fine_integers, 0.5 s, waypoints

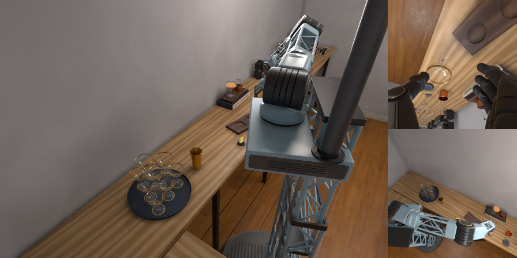R 77 -896 186, 3 -30 -95, 100 7 1, 107, tips 0 -67 176, 30 64 178, 0 64 178, -30 64 178. Camera 172 817 1072, 22 -79 -58, -97 -24 -5
7749,-89646,18649,19818,21159,-2989,10744,0,-6660,17608,3034,6434,17832,0,6413,17761,-3034,6406,17826

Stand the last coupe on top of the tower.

3533,-96021,16649,20422,20261,-3505,10745,0,-6697,17567,3034,6465,17830,0,6515,17847,-3034,6373,17805
